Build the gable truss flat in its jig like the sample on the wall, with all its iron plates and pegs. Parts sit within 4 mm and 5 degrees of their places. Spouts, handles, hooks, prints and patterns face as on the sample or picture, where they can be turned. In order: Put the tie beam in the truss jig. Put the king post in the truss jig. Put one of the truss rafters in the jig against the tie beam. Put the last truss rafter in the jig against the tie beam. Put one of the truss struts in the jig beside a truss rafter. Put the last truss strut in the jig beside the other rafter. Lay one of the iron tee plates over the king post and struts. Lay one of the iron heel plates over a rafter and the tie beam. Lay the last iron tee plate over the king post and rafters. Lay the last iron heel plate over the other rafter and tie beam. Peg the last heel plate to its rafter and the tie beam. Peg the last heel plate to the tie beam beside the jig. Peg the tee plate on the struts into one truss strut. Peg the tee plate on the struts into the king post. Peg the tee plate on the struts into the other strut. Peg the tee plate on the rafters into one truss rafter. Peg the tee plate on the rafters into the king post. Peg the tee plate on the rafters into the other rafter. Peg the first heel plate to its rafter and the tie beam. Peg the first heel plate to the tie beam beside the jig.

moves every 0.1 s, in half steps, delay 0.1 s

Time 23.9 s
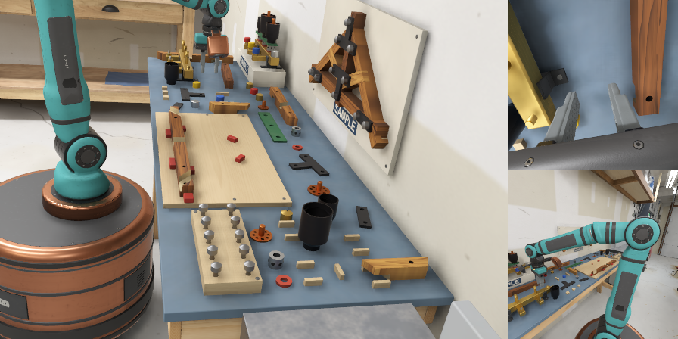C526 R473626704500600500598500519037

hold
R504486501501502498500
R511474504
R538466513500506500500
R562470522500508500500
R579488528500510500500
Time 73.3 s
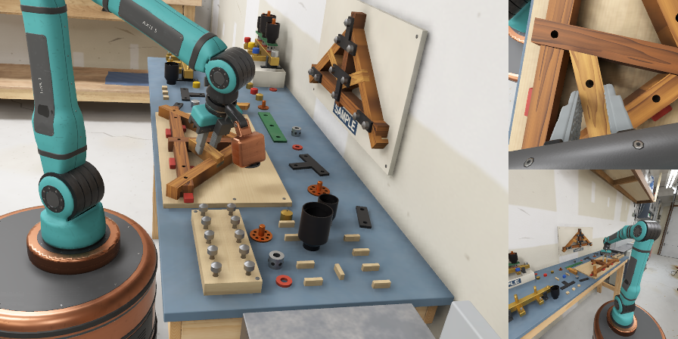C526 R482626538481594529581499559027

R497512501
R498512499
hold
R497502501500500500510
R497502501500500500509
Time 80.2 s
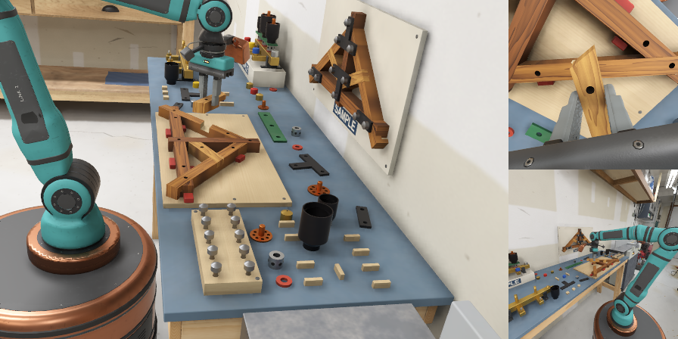C526 R479612578501600501411500545028

R480526423497464501500
R485540440497472501500
R492546463500484500500
R496540482500492500500
R498524495
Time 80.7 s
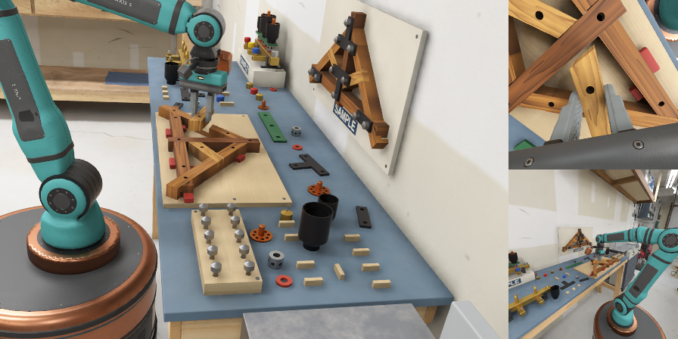C526 R477620566500600500403500526028

hold
hold
hold
R497500501
R497504501
R499508502
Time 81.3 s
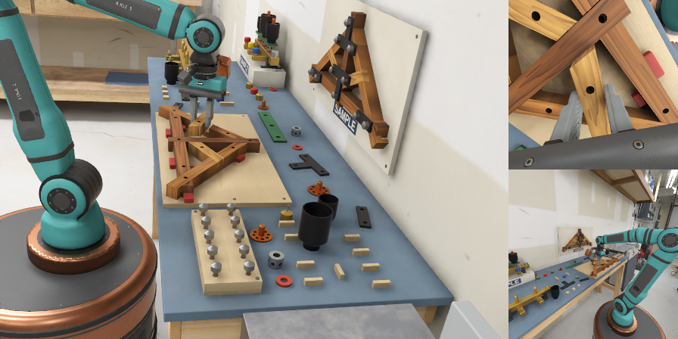C526 R476622566500600500403500526028

R500510500
R498514499
R496516499
R498516499
R499514497
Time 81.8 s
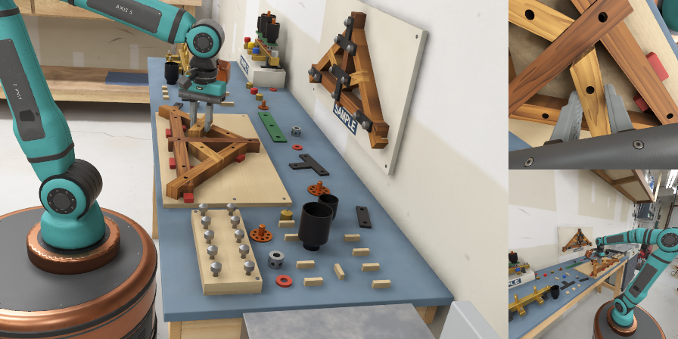C526 R476625566500600500403500526028

R499510497
R498504499
hold
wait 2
R498504499
R498510499
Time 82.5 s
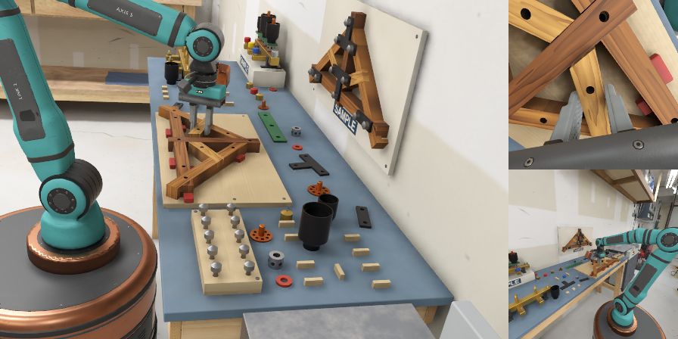C526 R477627566500600500403500526028

R498514499
R498512499
hold
R498502499502500501510
R498502499502500501509
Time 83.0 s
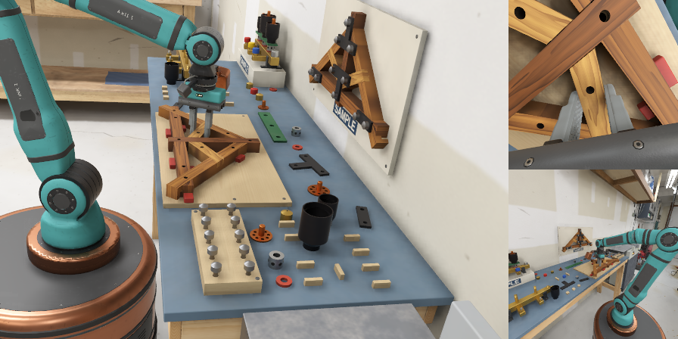C526 R476629566500600500403500526028

hold
hold
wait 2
R498484499
R501468498
R508446496501498498500
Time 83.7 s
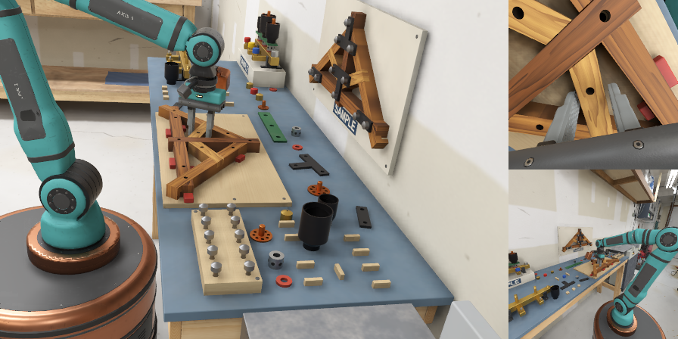C526 R476628566499600501403499526037

R522434491500494500500
R555434483498484499500
R587448475498476499540
R613468467500470500540
R624484465500466500540
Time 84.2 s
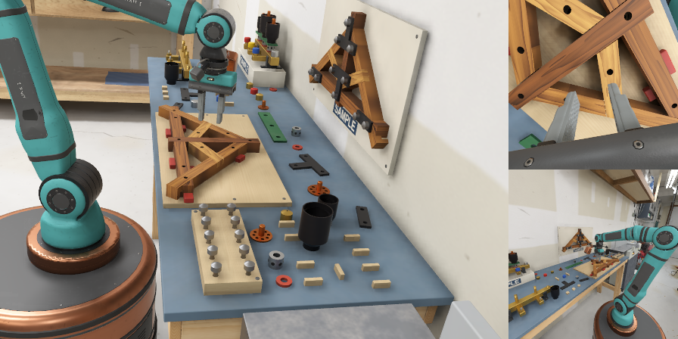C526 R488616563500600500401500516037

R628494462500464500540
R628498462498464499540
R628500462498466499535
R627504464498466499500
R627510464501466498500
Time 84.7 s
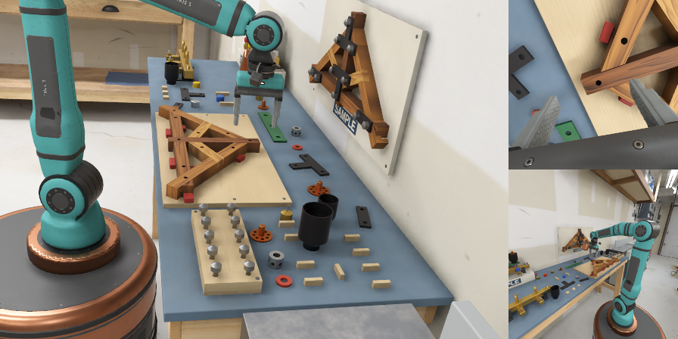C526 R514615555499600500400499491088

R623518464501466498500
R610532469499470497500
R591546475498474499500
R560546485498484499500
R530538492
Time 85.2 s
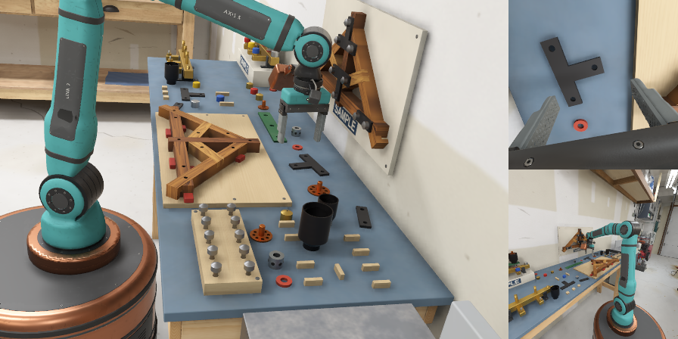C526 R541621548500600500406500466088

R507520498501498498500
hold
R497500501
hold
hold
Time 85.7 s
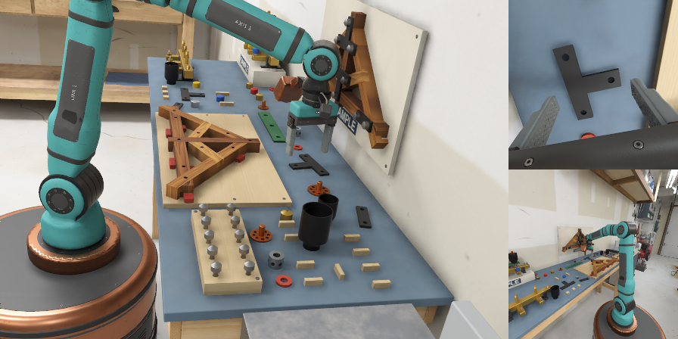C526 R545626547500600500407500463088

hold
hold
hold
R497496503
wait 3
R498506499
R498516499
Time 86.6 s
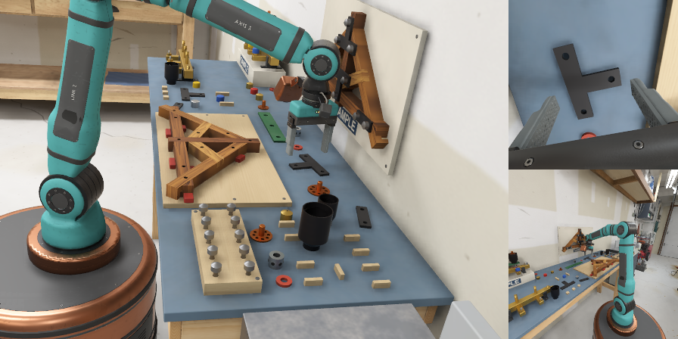C526 R545626547500600500407500463088

R498532499
R497540501
R497538501
R497528501
R497514501
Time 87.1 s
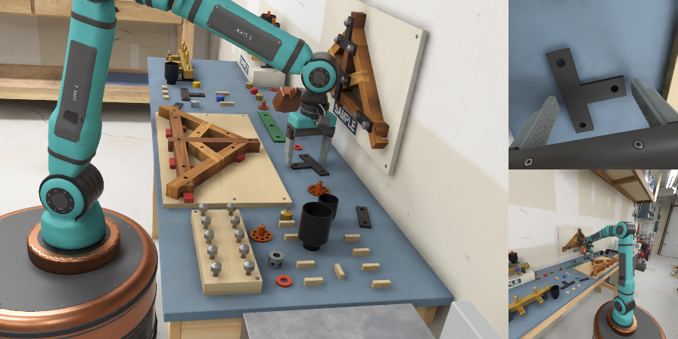C526 R545634547500600500407500463088

hold
hold
R498498499498500499460
R498498499498500499460
R497498501500500500460
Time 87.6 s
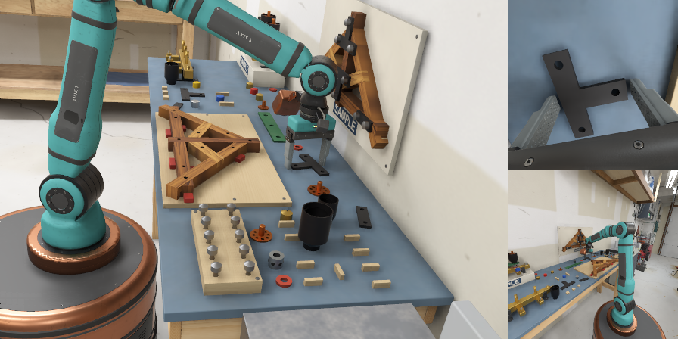C526 R545635547500600500407500463078

R497496501500500500490
R497496501500500500490
R497496501500500500490
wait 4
R497486501
R496472501
R485450501
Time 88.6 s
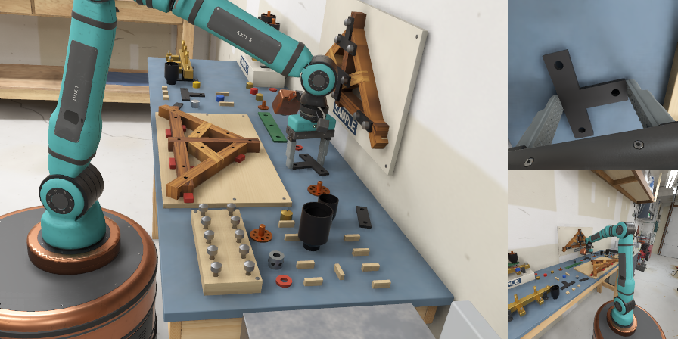C526 R545634547500600500407500463078

R467434503500502500500
R437428506500504500500
R409436506500506500500
R390450506500508500500
R381464507500510500500
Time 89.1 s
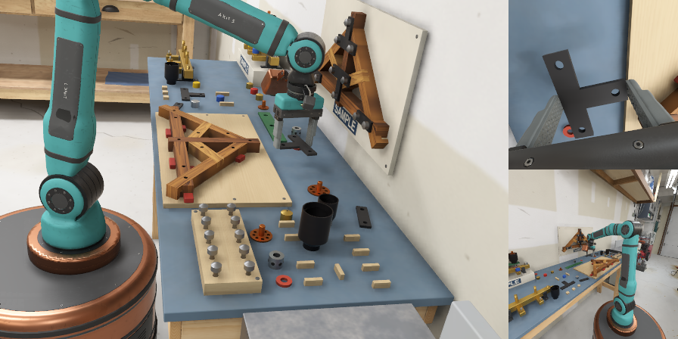C526 R533622548500600500406500466078

R379474507500510500500
R377478506500510500500
R375480507500508500500
R375480507500508500500
R377482508500510500500
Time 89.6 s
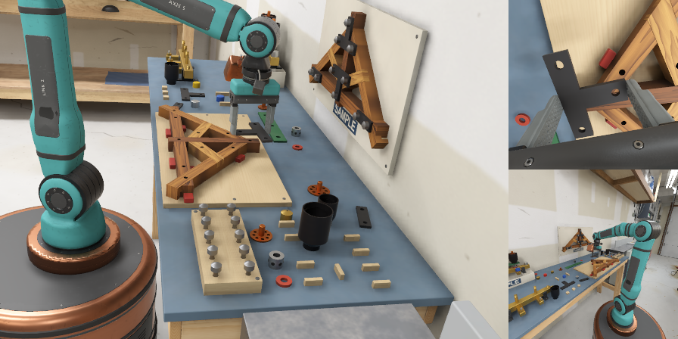C526 R503616549500600500404500473078

R377486506500510500500
R377494506500510500500
R381504507500508500500
R401522506499508502500
R427538504
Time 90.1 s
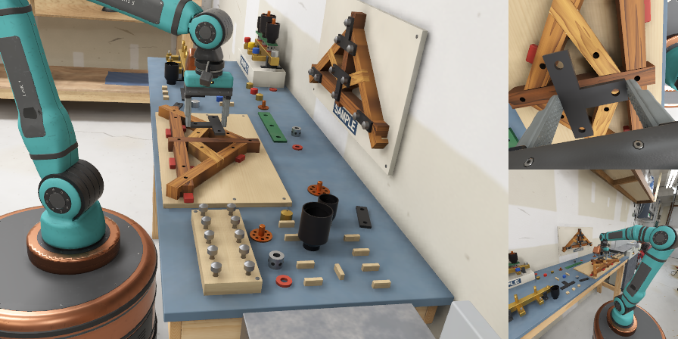C526 R478616550501600500402501479078

R460542501
R481534500
R494520500
hold
hold
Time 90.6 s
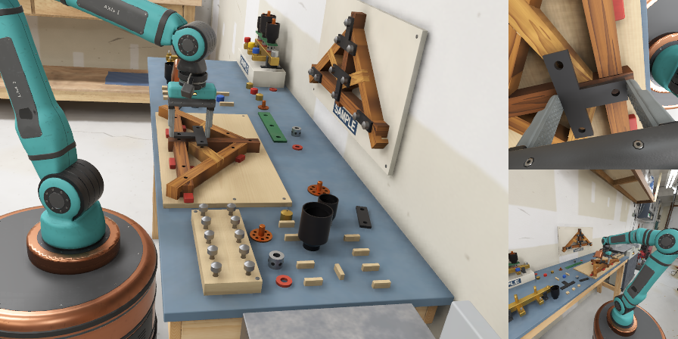C526 R471624551499600500402499481078

hold
hold
hold
R501498498
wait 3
R499500497
R499504497501502498500
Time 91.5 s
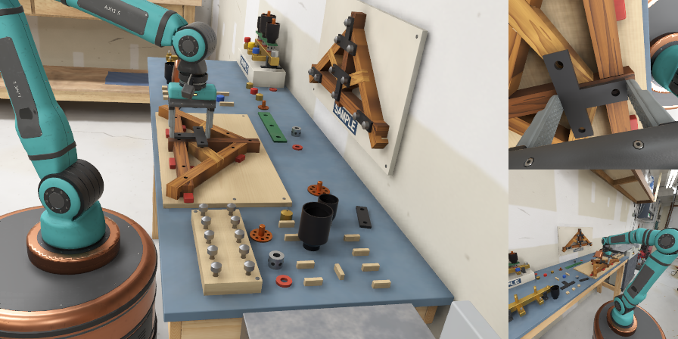C526 R471624550500600500402500481078

R499506497
R498506499
R498504499
R498502499500500500510
R500500500500500500508
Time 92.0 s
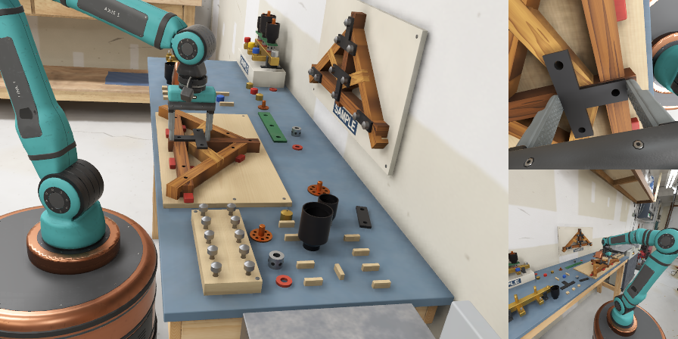C526 R471625550500600500402500482078

hold
hold
R498498499
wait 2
R498486499
R497472501
R494452517500502500500
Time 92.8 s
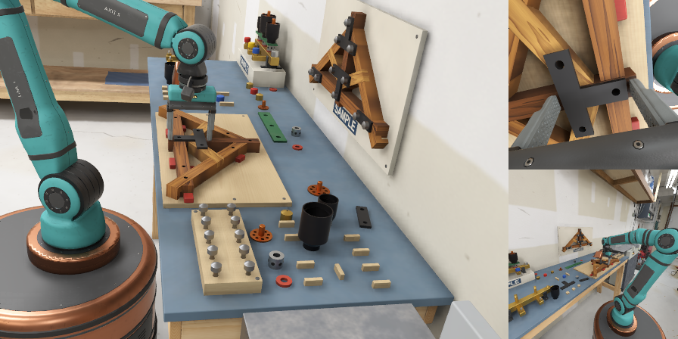C526 R471624550500600500402500482086

R489442537500504500500
R484446571500508500500
R477460598500512500460
R473476615500514500460
R471490619502514501460
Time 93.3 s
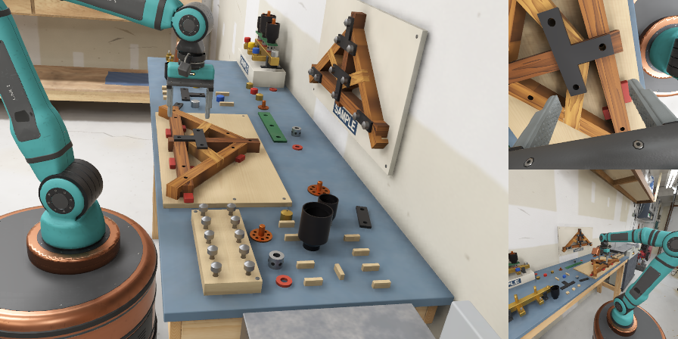C526 R468614564500600499401500488072

R471498619503514499474
R474502618503514499500
R475504616503514499500
R475504616502512501500
R475506616502512501500
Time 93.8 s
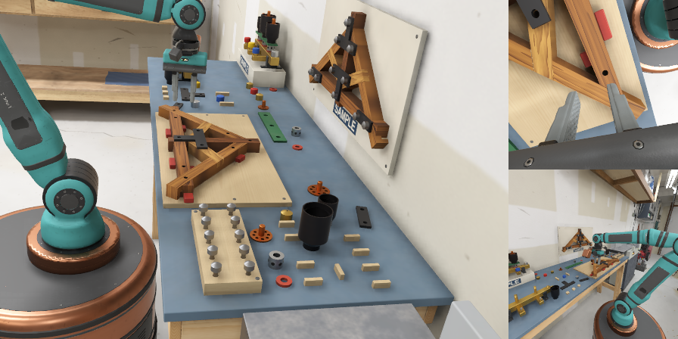C526 R462614593500600499400500500035

R474506618502514501500
R473508620504514499500
R472514624504514499500
R474528618504514501500
R477544604502512501500
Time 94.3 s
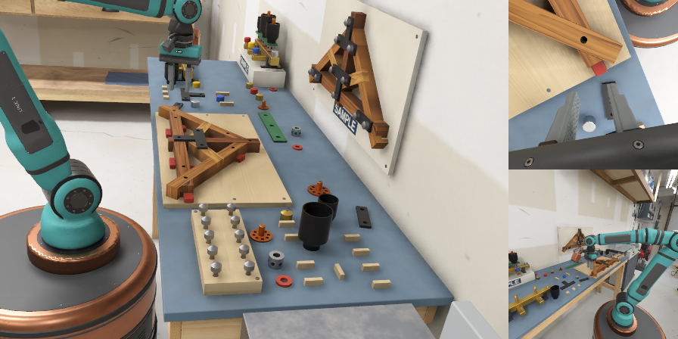C526 R456617620500600499401500511035

R481552578502510501500
R488546547
R495534521
R498518506
hold
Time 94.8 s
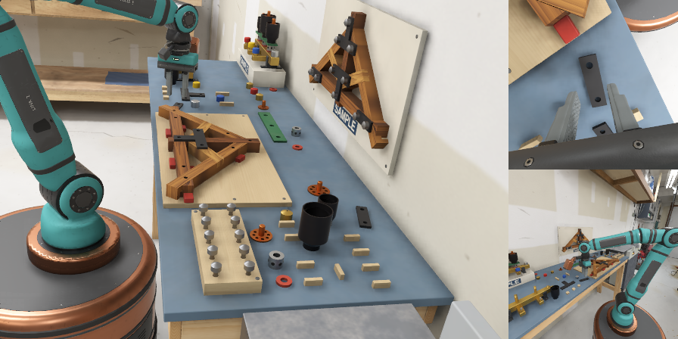C526 R453626630500600499401500515035

hold
hold
R498506499
R498516499
R498532499
R498542499
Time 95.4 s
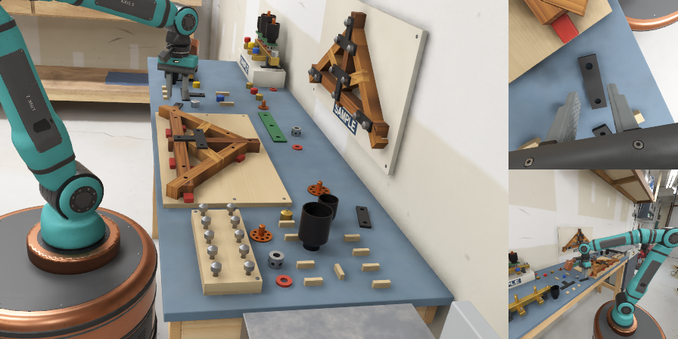C526 R453628630500600500401500515035

R498540499
R498530499
R498516499
hold
hold
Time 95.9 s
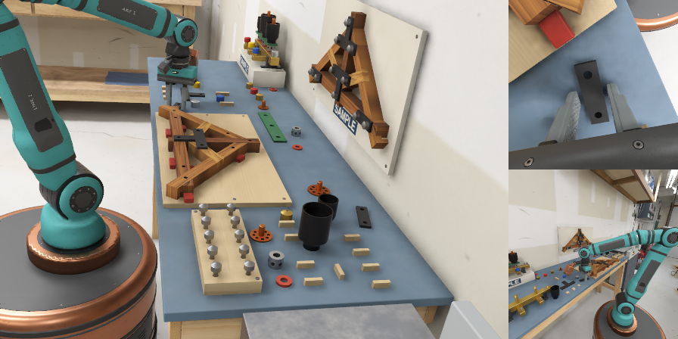C526 R453635630500600500401500515035

R498498499500500500466
hold
hold
hold
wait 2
R498486499
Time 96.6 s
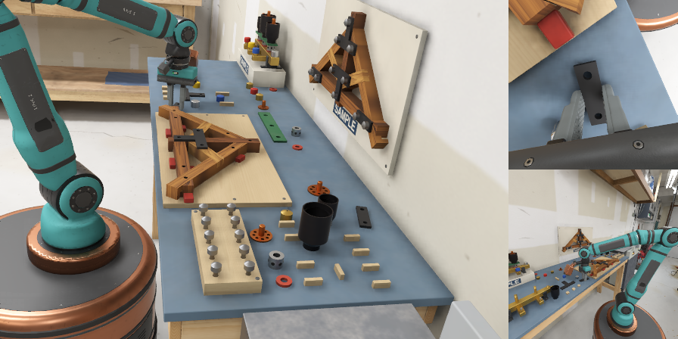C526 R453635630500600500401500515024

R498470499
R498444493
R500424481500496500500
R502416452500488500500
R505422424500480500500
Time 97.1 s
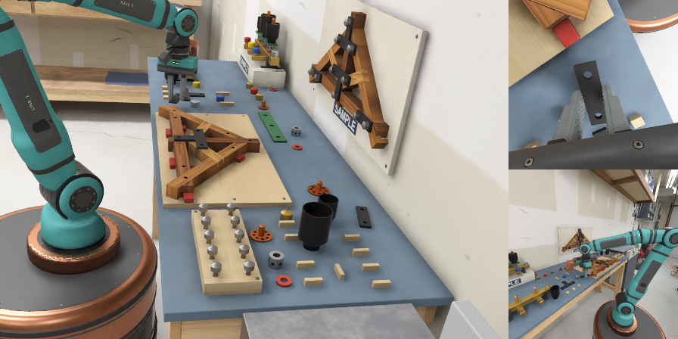C526 R454623627500600500401500512024

R506440398500474500500
R508458384498472499500
R508480378498470499500
R510496381496470499500
R507520401496476499500
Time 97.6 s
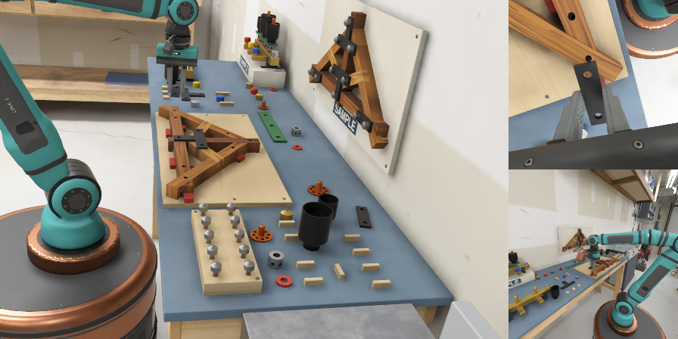C526 R456615602500600501400500490024

R507540426496482499500
R502546456498490499500
R502542477
R500526494500498500500
R501512498
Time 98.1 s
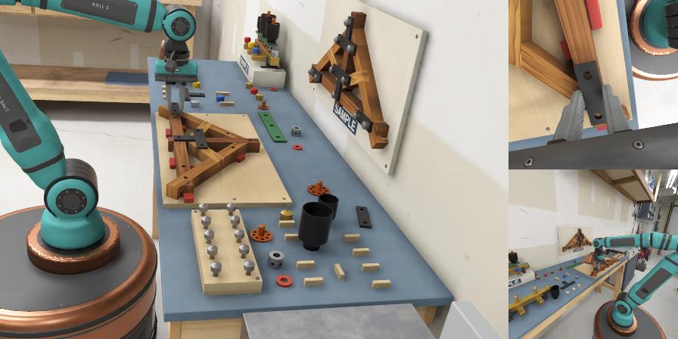C526 R457623592500600500402500482024

hold
hold
R498502499
R498504499
R498508499
R500506500
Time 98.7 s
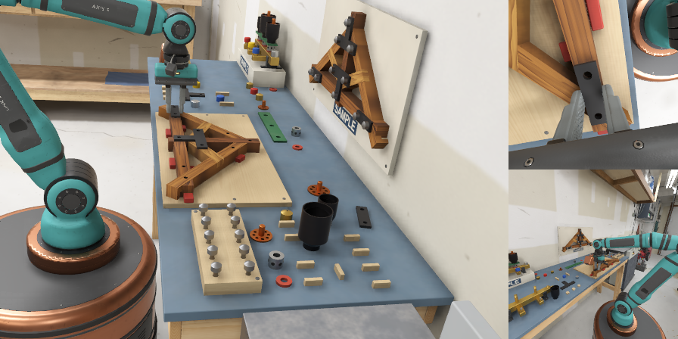C526 R457625592500600500402500482024

R500504500
R500502500500500500510
R498500499500500500509
hold
hold
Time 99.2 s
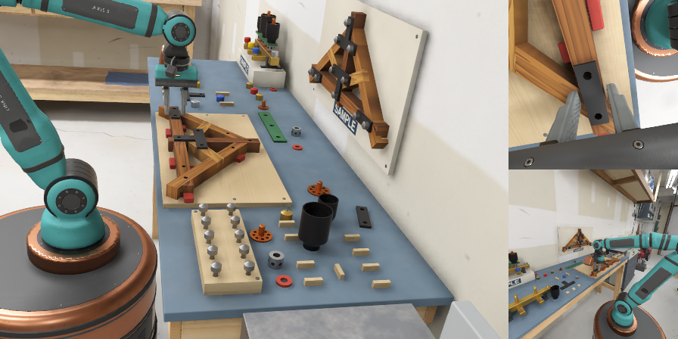C526 R457626592500600500402500482033

hold
hold
R500486500
R499470502
R500450511500506500500
R502440524500516500500
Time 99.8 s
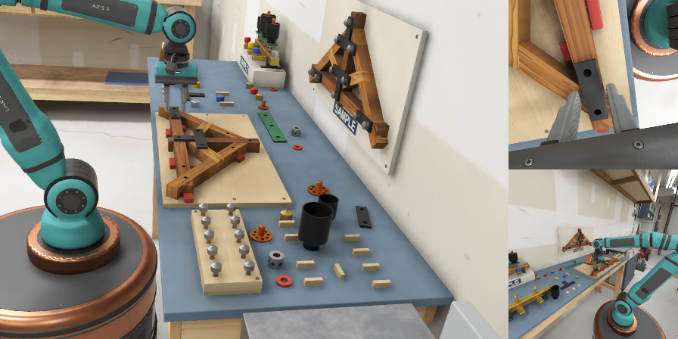C526 R457623593500600500402500482033

R505446542500528500500
R506460557500536500504
R504480567500540500500
R505490572500544500500
R507498572502546501500
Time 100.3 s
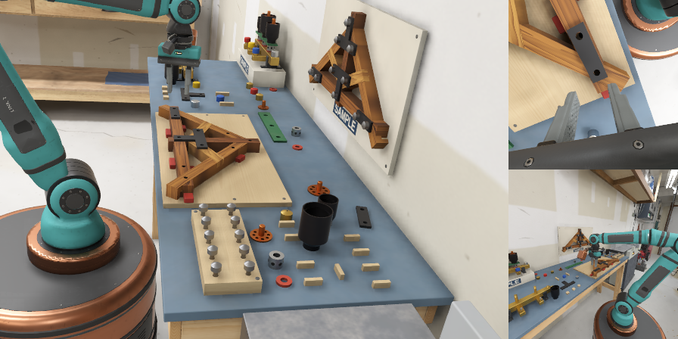C526 R458613605500600499400500509037

R507500572502546501500
R507502572502546501500
R505504572500544500500
R507502572501546498500
R506502574503546499500
